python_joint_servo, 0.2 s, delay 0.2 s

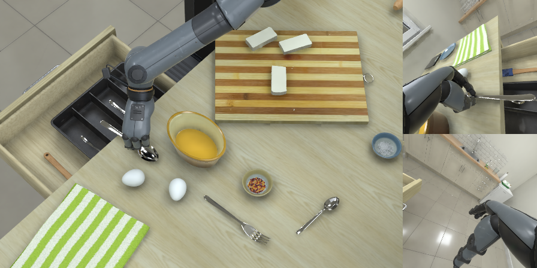R joints 60 99 -45 113 -100 71 -132, 530 -290 327, 0 0 -100, 98 -21 0, 96, tips 17 -13 122, 29 106 123, 6 107 125, -18 107 121. L joints 96 80 -111 95 -116 55 -96, 603 362 152, 0 4 -100, -80 -59 -3, 0, tips 17 -38 123, 24 -56 125, 6 -45 65, -13 -42 58. Torso joints 627. Camera 1085 1025 1576, -37 -34 -86, -67 74 0
right.servo_j([1.056, 1.723, -0.789, 1.974, -1.737, 1.237, -2.298])
right.gripper.move(0.096)
right.move_thumb(0.017, -0.013, 0.122)
right.move_index(0.029, 0.106, 0.123)
right.move_middle(0.006, 0.107, 0.125)
right.move_ring(-0.018, 0.107, 0.121)
left.servo_j([1.670, 1.397, -1.942, 1.655, -2.021, 0.960, -1.680])
left.gripper.move(0.000)
left.move_thumb(0.017, -0.038, 0.123)
left.move_index(0.024, -0.056, 0.125)
left.move_middle(0.006, -0.045, 0.065)
left.move_ring(-0.013, -0.042, 0.058)
torso.move(0.627)

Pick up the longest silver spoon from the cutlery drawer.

right.servo_j([1.056, 1.722, -0.789, 1.973, -1.737, 1.237, -2.299])
left.servo_j([1.666, 1.392, -1.942, 1.653, -2.028, 0.960, -1.671])
left.move_thumb(0.017, -0.041, 0.122)
left.move_index(0.024, -0.053, 0.124)
left.move_ring(-0.013, -0.042, 0.059)
